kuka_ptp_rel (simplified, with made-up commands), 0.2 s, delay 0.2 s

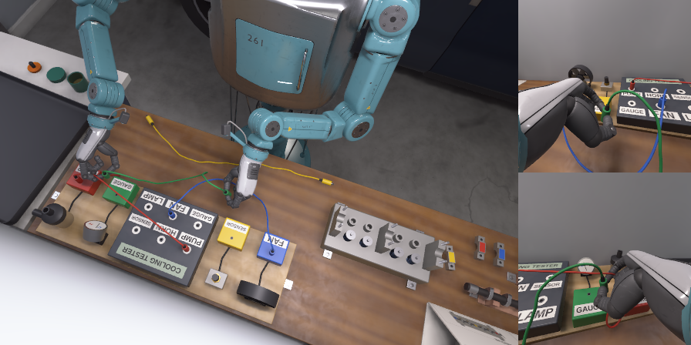R joints 29 63 -49 107 13 -38 107, 531 -315 101, 38 45 -80, 85 -52 11, 2, tips 18 35 106, 18 61 108, 6 44 62. L joints 20 8 -48 112 -20 -80 92, 466 7 106, 33 -46 -82, -84 -54 -4, 4, tips 18 -32 107, 18 -57 109, 7 -45 63. Torso joints 366. Base. Camera 716 159 927, -38 -11 -92, -35 94 4

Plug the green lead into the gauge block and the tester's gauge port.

R: PTP_REL {A1 -3.38, A2 -1.28, A3 3.12, A4 -0.96, A5 -2.19, A6 2.43, A7 5.03}
R: GRIP(0.0)
L: PTP_REL {A1 0.54, A2 -0.17, A3 1.04, A4 -4.92, A5 -0.89, A6 8.22, A7 3.76}
L: GRIP(0.0)
